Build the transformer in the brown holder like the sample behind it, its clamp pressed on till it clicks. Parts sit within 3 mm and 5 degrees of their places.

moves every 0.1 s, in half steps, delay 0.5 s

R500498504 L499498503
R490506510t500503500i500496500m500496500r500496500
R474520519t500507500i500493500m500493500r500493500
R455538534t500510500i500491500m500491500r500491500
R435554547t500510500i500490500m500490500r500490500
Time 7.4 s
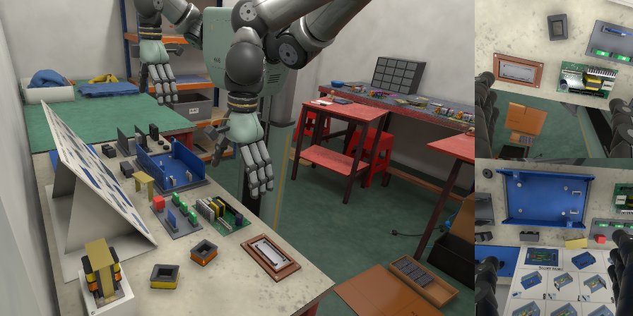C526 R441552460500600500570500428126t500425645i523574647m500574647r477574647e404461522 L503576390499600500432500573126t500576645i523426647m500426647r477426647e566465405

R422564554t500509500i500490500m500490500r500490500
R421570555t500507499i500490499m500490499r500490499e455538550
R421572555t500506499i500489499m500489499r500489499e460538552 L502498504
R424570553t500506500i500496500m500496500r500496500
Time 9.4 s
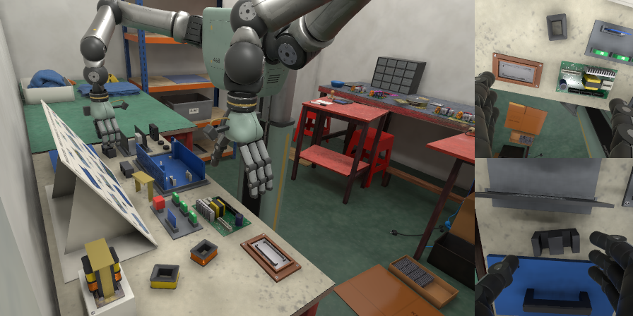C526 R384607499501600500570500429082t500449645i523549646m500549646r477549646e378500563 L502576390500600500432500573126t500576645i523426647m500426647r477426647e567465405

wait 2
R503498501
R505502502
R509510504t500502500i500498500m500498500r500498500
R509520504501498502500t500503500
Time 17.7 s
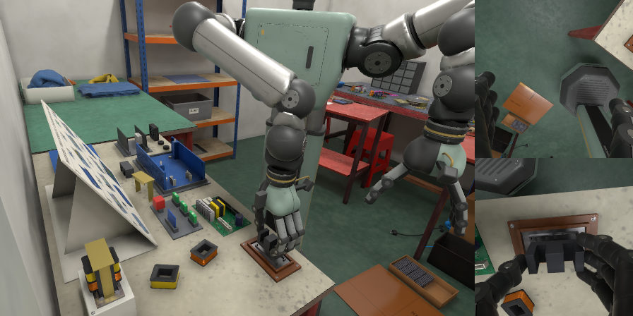C526 R524609377500600500558500419061t500461645i523534647m500540647r477534647e476505424 L587576364500600500410500544126t500576645i523426647m500426647r477426647e642465401

R500506504
R499506503t500505499
R497506504
R497506504t500504499
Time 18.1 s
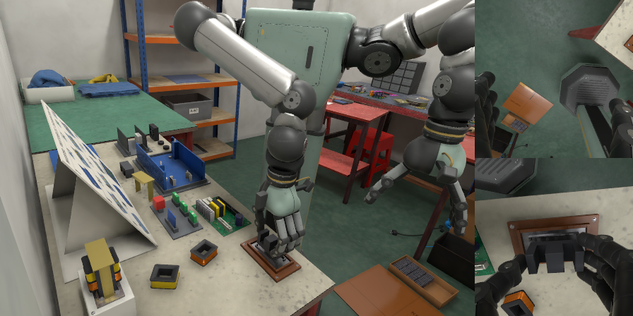C526 R525609378499600500558501419061t500461645i523535647m500540647r477535647e477505423 L587576364500600500410500544126t500576645i523426647m500426647r477426647e642465401

R499506503i500501500r500501500
Rt500503500
hold
hold
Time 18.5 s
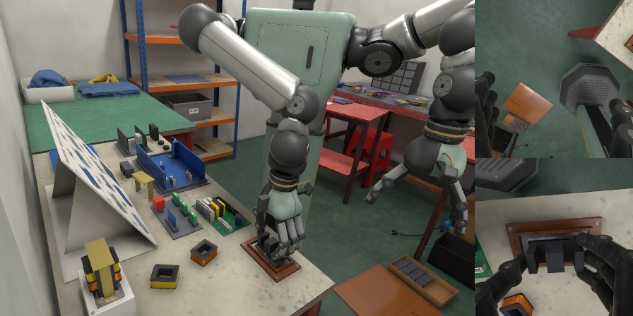C526 R525612378497600500559502419061t500461645i523534647m500540647r477534647e479506423 L587576364500600500410500544126t500576645i523426647m500426647r477426647e641465401

Rt500502500m500497500
Rt500501500m500501500
Rt500499500
Ri500501500m500501500r500501500
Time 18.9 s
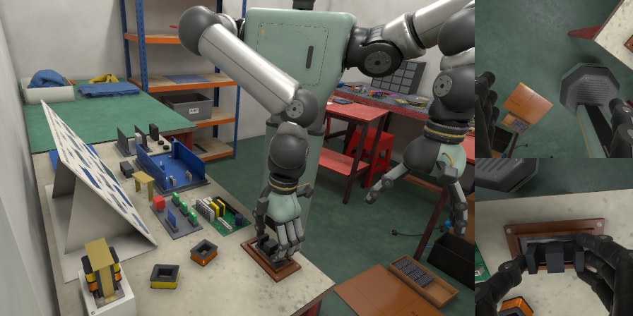C526 R525613378497600500559502419061t500461645i523535647m500540647r477535647e479507423 L587576364500600500410500544126t500576645i523426647m500426647r477426647e641465401

Rt500499500i500502500m500501500r500502500
Rt500498500m500501500
R499496503t500495500i500506500m500505500r500506500
R499492503t500493500i500510500m500507500r500510500
R499482503i500508500m500505500r500508500
R497472504500498500500m500501500
R488462502500490500500m500499500
R475458500500476500500t500501500i500498500r500498500
R461470499499458498500t500504500i500496500m500496500r500496500
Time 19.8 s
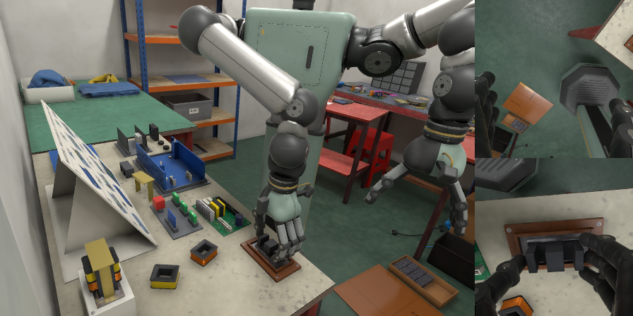C526 R525612378497600500559502419069t500457645i523539647m500545647r477539647e479506423 L587576364500600500410500544126t500576645i523426647m500426647r477426647e641465401

R452486499499444498500m500496500e472468511
R450496500500438500500i500498500m500496500r500498500
R456498499502436499500i500499500m500499500r500499500
R459500500502436499500t500508499i500495500m500496500r500495500
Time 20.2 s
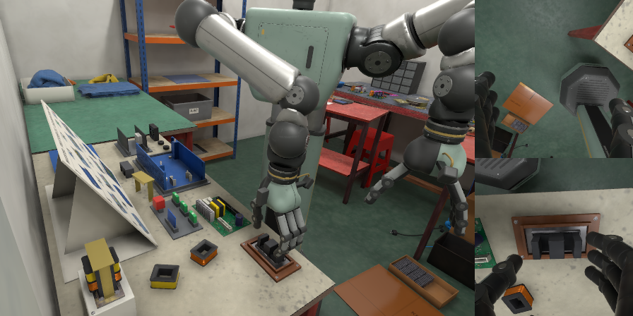C526 R523606377497600499563501423076t500453645i523545647m500547647r477545647e477503424 L587576364500600500410500544126t500576645i523426647m500426647r477426647e641465401

R461502499500436500500t500501500i500499500m500498500r500499500
R461502499500436500500i500501500r500501500e492482507
R461504499500436500500i500502500r500502500e495480507
R461504499500436500500t500498500e488490507
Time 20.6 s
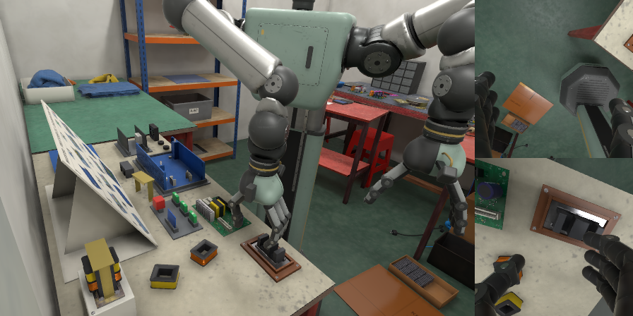C526 R513603377498600499590501456069t500456645i523541647m500543647r477541647e471496426 L587576364500600500410500544126t500576645i523426647m500426647r477426647e641465401

R462504501500436500500e478506505
R459506500500436500500e472516504
R456508499502436499500e474520503
R456510499502440499500e477520504
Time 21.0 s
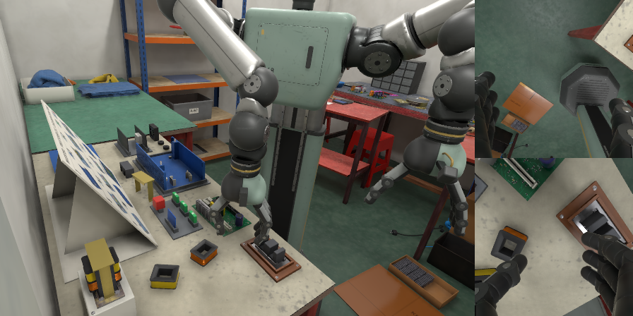C526 R505604376499600499600501503065t500459645i523540647m500541647r477540647e467491428 L587576364500600500410500544126t500576645i523426647m500426647r477426647e642465401

R459512500500446500500e477524504
R464512501499456503500e483520502
R473510501499470503500e491514500
R487504501500484500500e497508499
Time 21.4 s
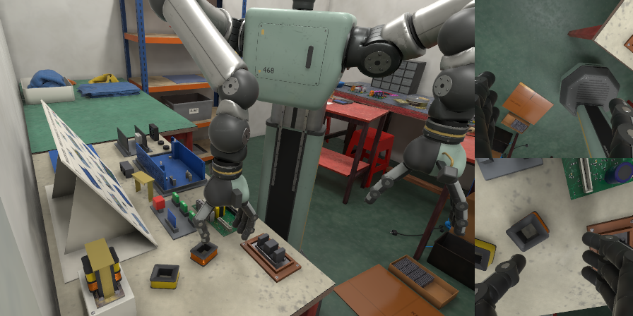C526 R496606376500600499586500551066t500458645i523541647m500541647r477541647e462491429 L587576364500600500410500544126t500576645i523426647m500426647r477426647e642465401

Re499508498
hold
hold
R499514507t500502500i500498500m500498500r500498500
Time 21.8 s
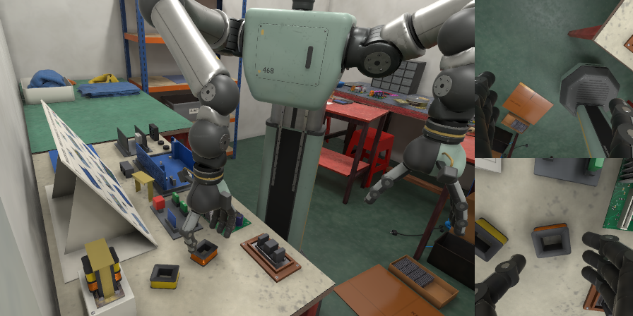C526 R487608375500600500562500579066t500457645i523541647m500541647r477541647e457495431 L587576364500600500410500544126t500576645i523426647m500426647r477426647e642465401

R499530510t500503500
R498536508t500510499i500495500m500495500r500495500
R497534504t500502500i500498500m500498500r500498500
R499522503t500503500i500495500m500495500r500495500
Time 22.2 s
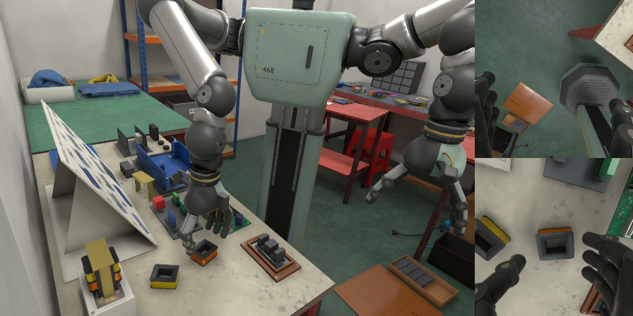C526 R487609375500600500558500581066t500457645i523541647m500541647r477541647e456496431 L587576364500600500410500544126t500576645i523426647m500426647r477426647e642465401

R501510502t500505500i500495500m500495500r500495500
Rt500505500i500495500m500495500r500495500
R499498503t500505500i500495500m500495500r500495500
Rt500500499i500495500m500494500r500495500
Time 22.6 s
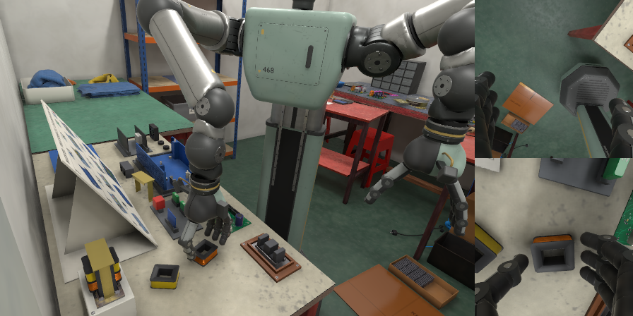C526 R486615376500600500558500581058t500462645i523538647m500538647r477538647e456500430 L587576364500600500410500544126t500576645i523426647m500426647r477426647e642465401

Ri500495500m500499500r500495500
Ri500495500r500501500
Ri500495500r500501500
R499496503t500508499i500497499m500495499r500496499
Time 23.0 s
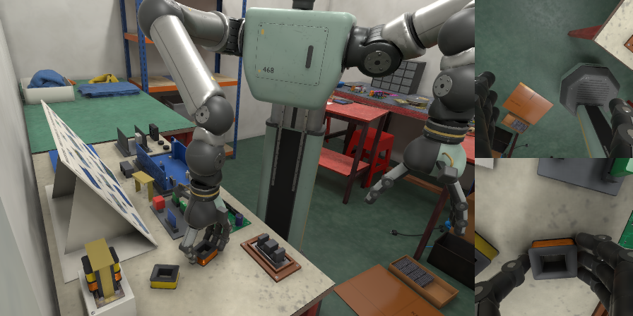C526 R486618376500600500558500581050t500466645i523533647m500534647r477533647e456502430 L587576364500600500410500544126t500576645i523426647m500426647r477426647e642465401

R505484504t500517497i500493498m500490498r500490498
R516468505t500523494i500490497m500488497r500487497
R543458504500508500500i500489497
R570456507500516500500t500522494i500488497m500487497r500488497
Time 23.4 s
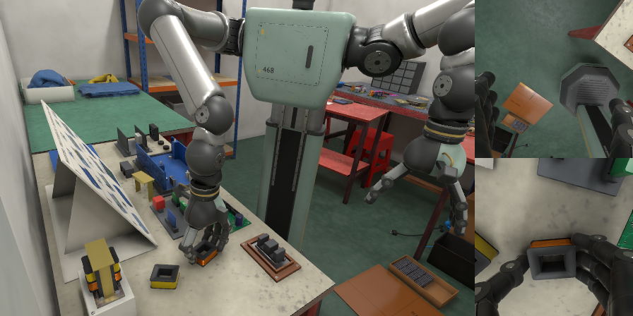C526 R486618376500600500558500581050t500464645i523528647m500532647r477531647e456502430 L587576364500600500410500544126t500576645i523426647m500426647r477426647e642465401

R592456509500524500500
R605460508500528500500
R606472510500528500500
R599482510500526500500
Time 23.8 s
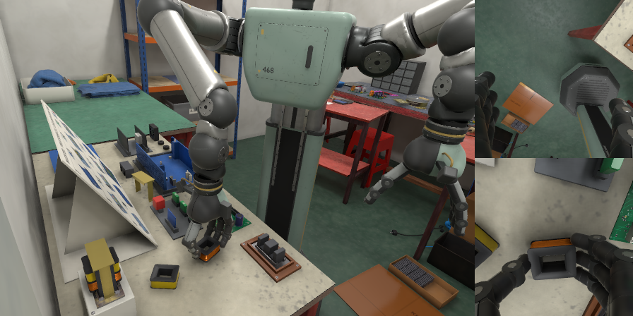C526 R489613376500600500559500581046t500466644i523528646m500530647r477529646e456500430 L587576364500600500410500544126t500576645i523426647m500426647r477426647e642465401

R577498508500518500500
R550510507500510500500
R521508505
hold
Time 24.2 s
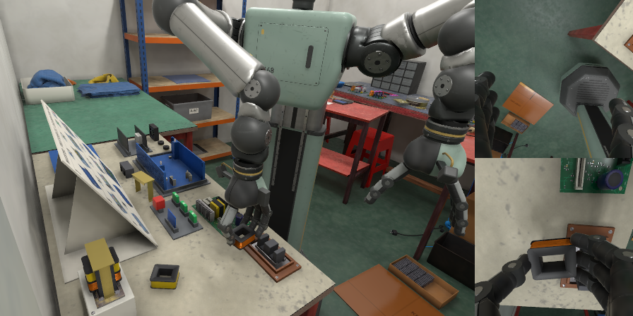C526 R510605377500600500573500569046t500467644i523528646m500530647r477529646e465498427 L587576364500600500410500544126t500576645i523426647m500426647r477426647e642465401

R498498501499500498500
R499498503
hold
R496500502499504498500
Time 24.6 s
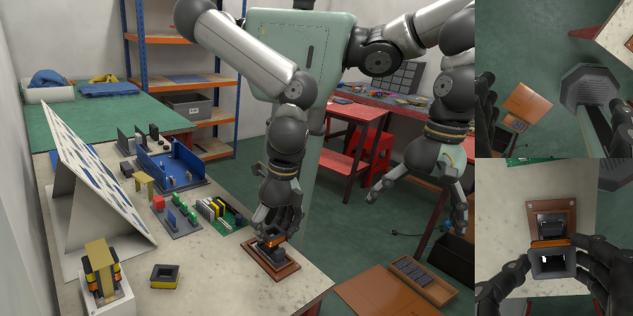C526 R525605378499600500581500559046t500467644i523528646m500530647r477529646e476501424 L587576364500600500410500544126t500576645i523426647m500426647r477426647e641465401

R494504501498506496500
R495506503
R497506504
R499506503
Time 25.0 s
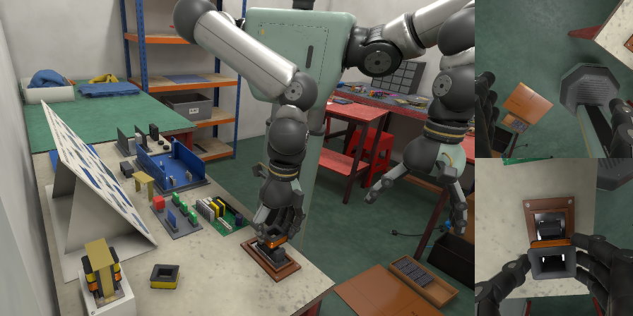C526 R525606378500600500581500559046t500467644i523528646m500530647r477529646e476501424 L587576364500600500410500544126t500576645i523426647m500426647r477426647e641465401

R499508503
R499510503
R499512503
R499516503
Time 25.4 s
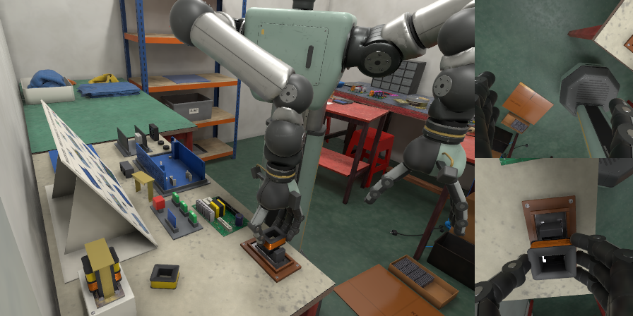C526 R524607378502600499582499557046t500467644i523528646m500530647r477529646e475502424 L587576364500600500410500544126t500576645i523426647m500426647r477426647e641465401

R499518503
R499512503
R499506503
hold
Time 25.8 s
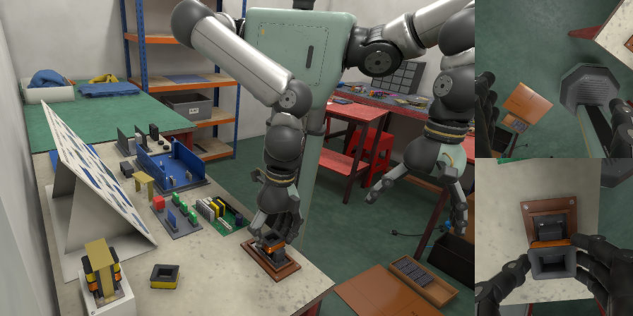C526 R525609378502600499582499557046t500467644i523528646m500530647r477529646e475504424 L587576364500600500410500544126t500576645i523426647m500426647r477426647e641465401

hold
Rt500517496i500491498m500491498r500491498
Rt500506499i500497499m500497499r500497499
R499496503t500499500i500501500m500501500r500501500
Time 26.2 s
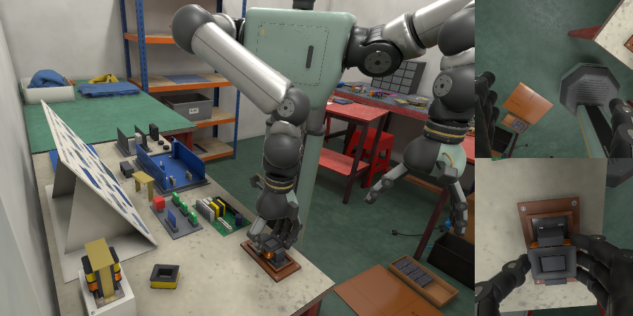C526 R524613378502600499582499557046t500467644i523528646m500530647r477529646e475506423 L587576364500600500410500544126t500576645i523426647m500426647r477426647e641465401

hold
Rt500499500i500501500m500501500r500501500
Ri500501500r500501500
R499496503t500498500i500503500m500503500r500503500
R499492503m500502500
R499480503t500495500i500506500m500505500r500506500
R497470504t500493500i500510500m500507500r500508500
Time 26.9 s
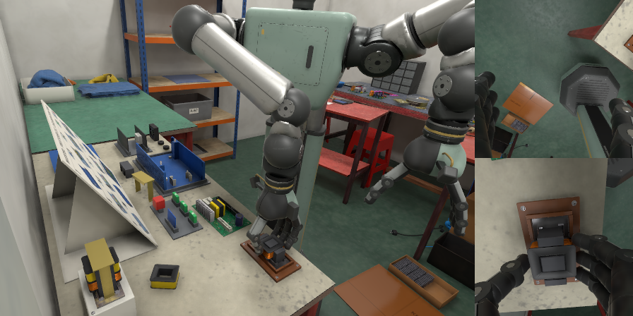C526 R525613378502600499582499557049t500464645i523529647m500532647r477531646e475506423 L587576364500600500410500544126t500576645i523426647m500426647r477426647e641465401

R486462499500502500500t500495500
R467460491500506500500
R437470480500516500500
R411486471500524500500e466490509
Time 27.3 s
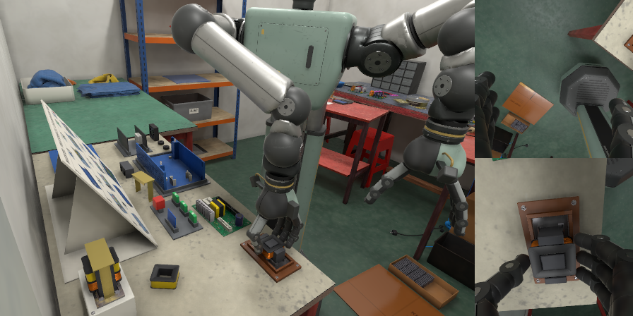C526 R524612378502600499582499557053t500463645i523532647m500534647r477533646e475506424 L587576364500600500410500544126t500576645i523426647m500426647r477426647e641465401

R393496463501534502500
R387502460501540502500
R385508461500544500500
R388512461500544500500
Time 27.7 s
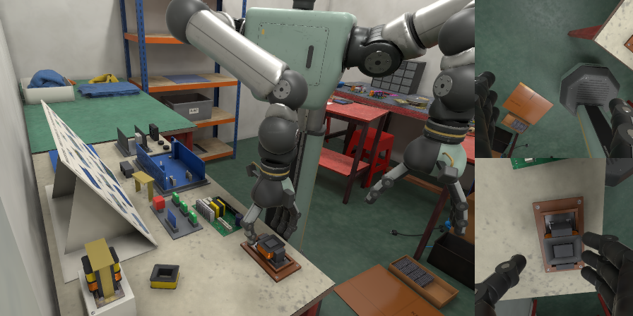C526 R520604376501600499584499554064t500458645i523541647m500540647r477540646e472501425 L587576364500600500410500544126t500576645i523426647m500426647r477426647e641465401

R391514464501540502500
R399516466501534502500
R424516473500524500500
R450512484498514501500
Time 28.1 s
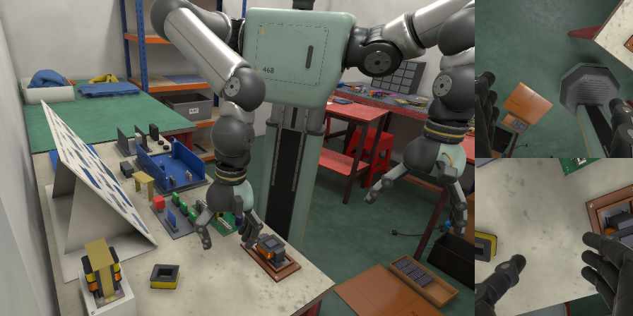C526 R496604367501600499596500529065t500458645i523541647m500540647r477540646e463501427 L587576364500600500410500544126t500576645i523426647m500426647r477426647e641465401

R474506494
hold
hold
R500498504500500500500
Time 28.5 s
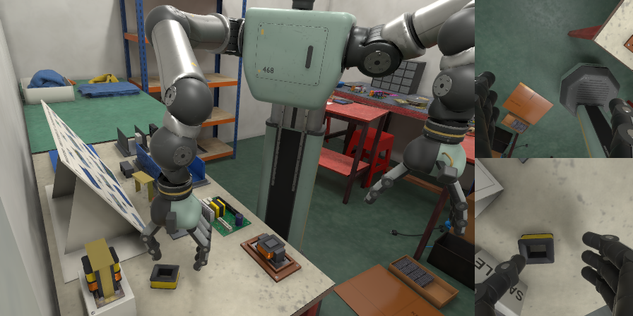C526 R473608358500600500600500501065t500458645i523541647m500540647r477540646e460507427 L587576364500600500410500544126t500576645i523426647m500426647r477426647e642465401

hold
hold
hold
hold
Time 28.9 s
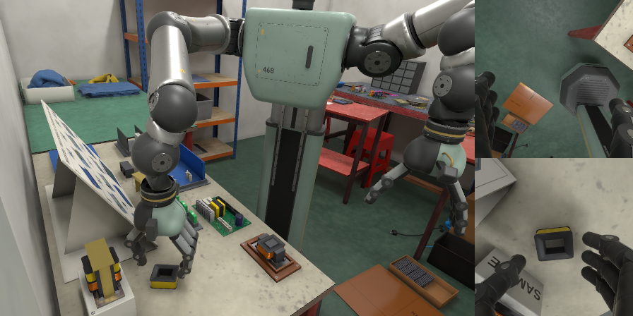C526 R468609357500600500600500497065t500458645i523541647m500540647r477540646e461510427 L587576364500600500410500544126t500576645i523426647m500426647r477426647e642465401

hold
R500498504
hold
R500498504
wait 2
R500514504500496500500t500502500i500499500m500499500r500499500
R501528506500494500500t500506500i500497500m500497500r500497500
R501536506t500503500
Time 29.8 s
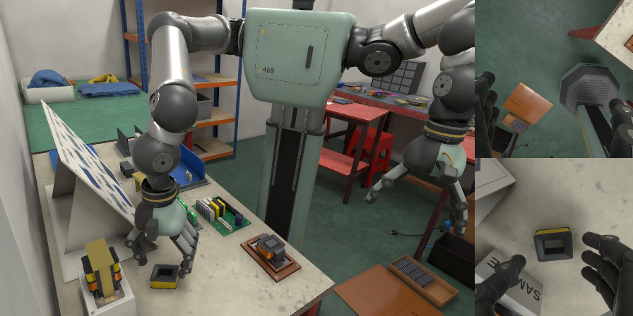C526 R468609357500600500600500497065t500458645i523541647m500540647r477540646e461510427 L587576364500600500410500544126t500576645i523426647m500426647r477426647e642465401

R498534505500498500500t500505500i500495500m500495500r500495500
R498522505t500505500i500495500m500495500r500495500
R500508504i500495500m500495500r500495500
R499500503t500505500i500495500m500495500r500495500
Rt500505500i500495500m500495500r500495500
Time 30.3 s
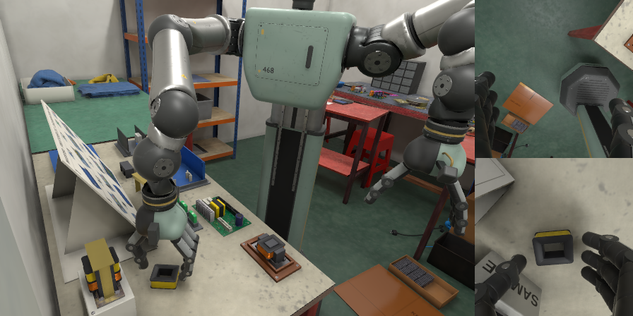C526 R469612357500600500600500499062t500459645i523540647m500540647r477540646e462512427 L587576364500600500410500544126t500576645i523426647m500426647r477426647e642465401

Rt500499500i500495500m500495500r500495500
Ri500495500m500500499r500495500
Rt500499500i500495500r500501500
Rt500502500i500499500m500499500r500499500
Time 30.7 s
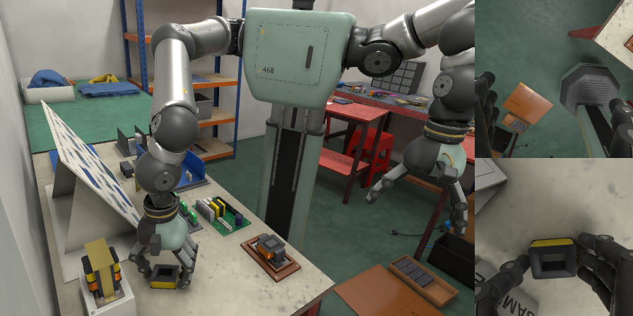C526 R469618357500600500600500500052t500464645i523535647m500534647r477534646e463516426 L587576364500600500410500544126t500576645i523426647m500426647r477426647e642465401

Rt500511498i500496499m500494500r500495499
Rt500520496i500492498m500490499r500490498
R497498504t500523494i500489497m500488498r500489497
R497498504
Rt500522494i500488497m500487497r500488497
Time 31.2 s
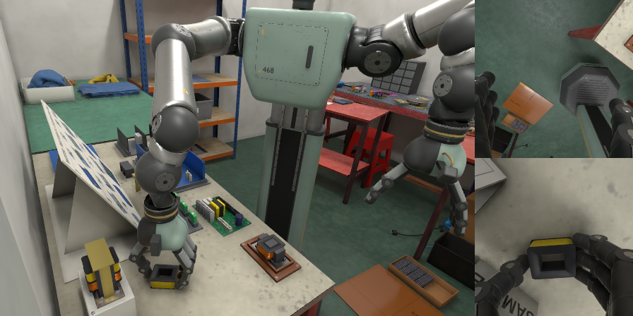C526 R469618357500600500600500500048t500465645i523529647m500531646r477530647e463516426 L587576364500600500410500544126t500576645i523426647m500426647r477426647e642465401

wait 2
R504486507
R512472509
R532466517498494501500
R559466525500484500500
R580466534500476500500e507464501
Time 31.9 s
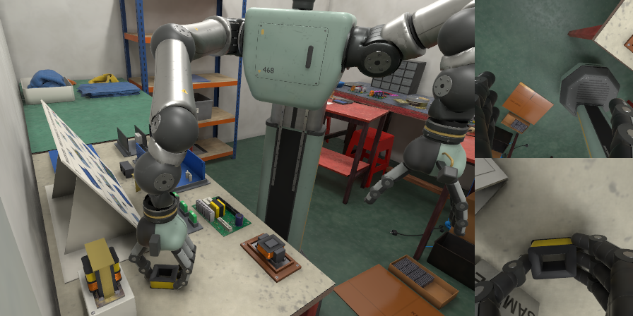C526 R468618357500600500600500500046t500467645i523528647m500531646r477529646e463516426 L587576364500600500410500544126t500576645i523426647m500426647r477426647e642465401

R594468538500470500500e512464498
R599470539500464500500e520470496
R601474538500460500500e528474494
R600478541501460497500e538478490
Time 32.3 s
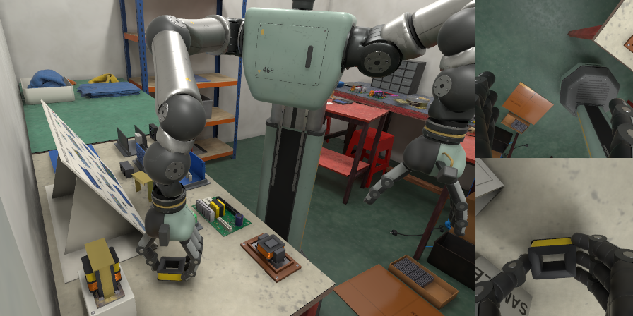C526 R474613359500600500600500504046t500467645i523528647m500531646r477529646e460512427 L587576364500600500410500544126t500576645i523426647m500426647r477426647e642465401

R600482541501462497500
R598488537500468500500
R587496534500474500500
R567504527500480500500
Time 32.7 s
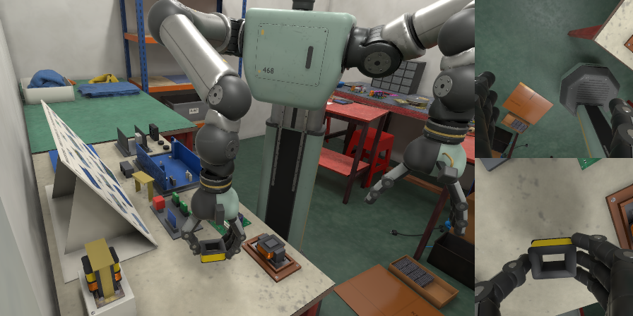C526 R495606367499600499596501528046t500467645i523528647m500531646r477529646e462504427 L587576364500600500410500544126t500576645i523426647m500426647r477426647e642465401

R540510519500488500500
R517508511
hold
R499498503
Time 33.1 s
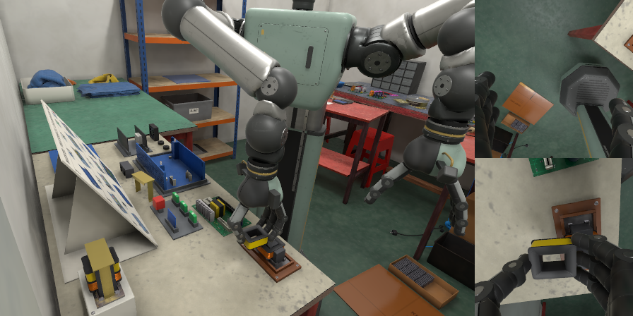C526 R516604375500600500585501553046t500467645i523528647m500531646r477529646e470500425 L587576364500600500410500544126t500576645i523426647m500426647r477426647e642465401

hold
hold
hold
hold
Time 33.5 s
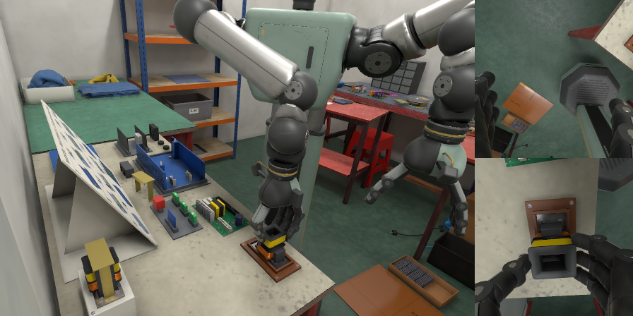C526 R524605378499600500581500559046t500467645i523528647m500531646r477529646e476501424 L587576364500600500410500544126t500576645i523426647m500426647r477426647e641465401

R498498501
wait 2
R501502502
R501506502501500497500
R499506503
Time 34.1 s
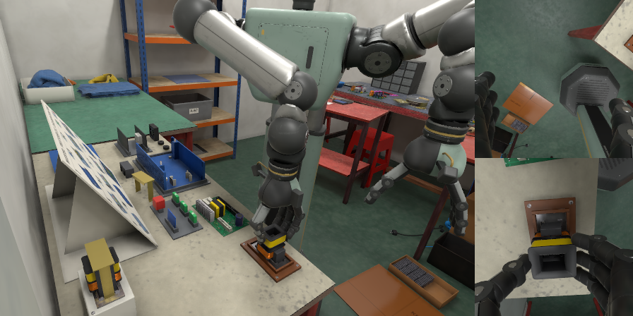C526 R525605378500600500581500559046t500467645i523528647m500531646r477529646e476501424 L587576364500600500410500544126t500576645i523426647m500426647r477426647e641465401

R497504504
R499504503
R499502503
hold
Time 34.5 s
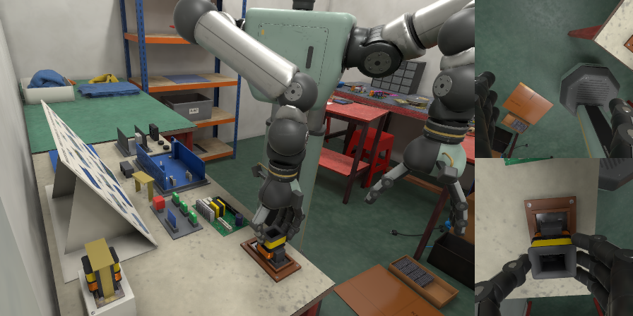C526 R525606378500600500581500559046t500467645i523528647m500531646r477529646e477501424 L587576364500600500410500544126t500576645i523426647m500426647r477426647e641465401

hold
Rt500517496i500491498m500490498r500491498
Rt500506499i500497500m500496500r500497500
Rt500499500i500501500m500501500r500501500
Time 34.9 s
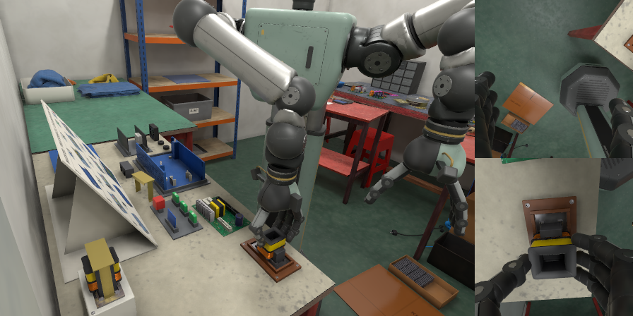C526 R525608377501600500581499559046t500467645i523528647m500531646r477529646e476502424 L587576364500600500410500544126t500576645i523426647m500426647r477426647e641465401

hold
Rt500499500i500501500m500501500r500501500
R499496503i500501500m500501500
R499494503t500497500i500503500m500503500r500503500
R499492503t500498500i500502500m500501500
R499482503t500495500i500506500m500504500r500506500
R497468504t500493500i500509500m500507500r500508500
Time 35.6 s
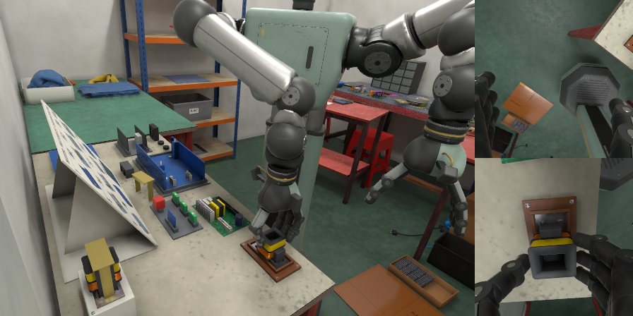C526 R525608378501600500581499559049t500465645i523530647m500532647r477531647e476503424 L587576364500600500410500544126t500576645i523426647m500426647r477426647e642465401

R496440505t500490500i500511500m500510500r500511500
R493414508500498500500t500489500i500512500m500511500r500512500
R480396518500490500500i500509500m500509500r500509500
R467392527500482500500e466422530
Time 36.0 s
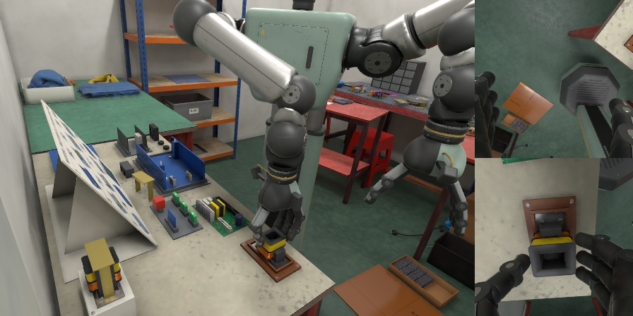C526 R525606378501600500581499559053t500463645i523532647m500534647r477533647e476502424 L587576364500600500410500544126t500576645i523426647m500426647r477426647e641465401

R450396539500476500500
R437408548501474502500
R426422557501472502500
R418436563500470500500e433432569
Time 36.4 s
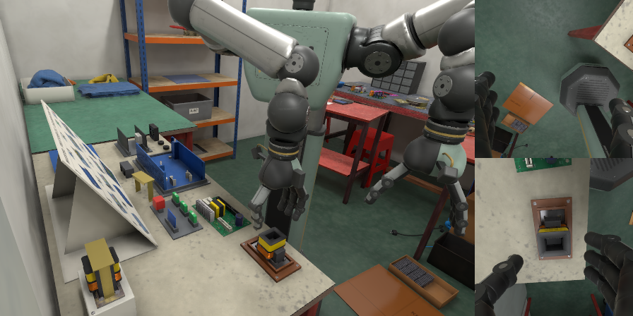C526 R524592378501600500580499560074t500453645i523545647m500545647r477545647e474494426 L587576364500600500410500544126t500576645i523426647m500426647r477426647e641465401

R412448569502468499500e431436579
R409458571503468501500e429458578
R405472573501468502500e426476577
R402482575501466502500e424484583
